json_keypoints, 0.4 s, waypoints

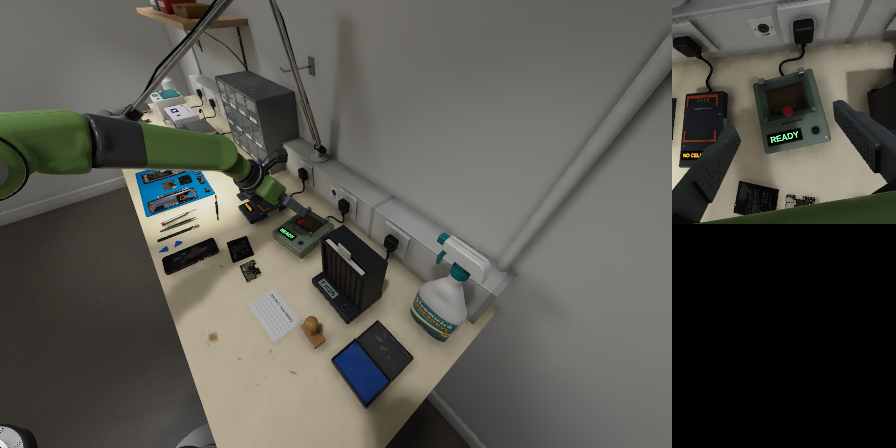R 579 -286 970, 46 -31 -83, -56 -83 0, 104. Camera 81 -471 1390, 71 8 -70, 11 -99 0
{"arm": {"points": [523.4, -248.0, 1069.3, 614.1, -234.5, 970.1, 544.2, -336.9, 969.8]}}

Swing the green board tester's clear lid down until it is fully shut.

{"done": true}
